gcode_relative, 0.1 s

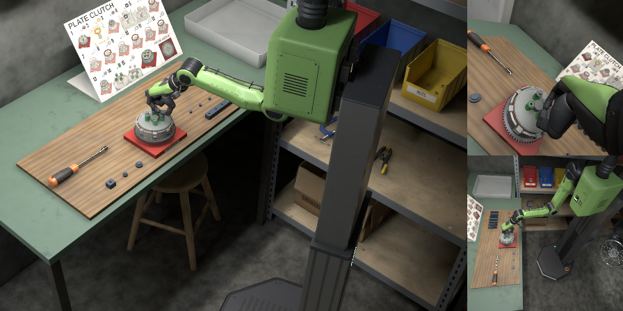R 543 -194 968, 0 0 -100, 99 -12 0, 0, tips 22 36 107, 19 54 109, 7 44 70, -10 41 62. Base. Camera -223 1238 2317, 24 -68 -69, -93 -37 4

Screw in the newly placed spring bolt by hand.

G91 G1 X0.0 Y0.0 Z0.0 A0.0 B0.0 C0.0 S2.5
M100 (thumb) -0.1 -1.3 -0.2
M100 (index) -0.5 2.0 0.0
